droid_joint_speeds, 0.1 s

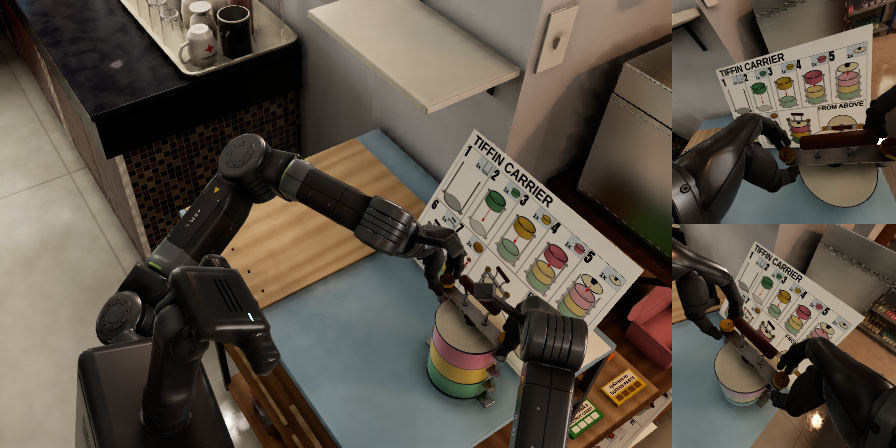R joints 119 31 -72 77 -83 77 -155, 616 -67 199, -15 24 -96, 86 51 -1, 32, tips 15 23 124, 24 70 125, 6 71 125, -10 40 64, -21 38 58. L joints 132 28 -86 97 75 -94 103, 591 76 197, 15 -26 -95, -86 -50 0, 31, tips 15 -23 124, 24 -70 125, 6 -70 125, -10 -40 63, -21 -39 55. Torso joints 116. Base. Camera 111 -484 1088, 30 62 -73, 90 -43 1

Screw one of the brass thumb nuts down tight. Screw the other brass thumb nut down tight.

[-0.02, -0.01, 0.03, -0.05, 0.08, 0.03, -0.16, 0.67, 0.000, 0.000, 0.000, 0.000, 0.000, 0.000, 0.000, 0.000, 0.000, 0.000, 0.000, 0.000, 0.000, 0.000, 0.000, 0.00, -0.02, 0.01, 0.02, -0.02, -0.07, 0.16, 0.66, 0.000, 0.000, 0.000, 0.000, 0.000, 0.000, 0.000, 0.000, 0.000, 0.001, 0.003, 0.013, 0.005, 0.012, 0.010, 0.001, 0.000, 0.000, 0.00]
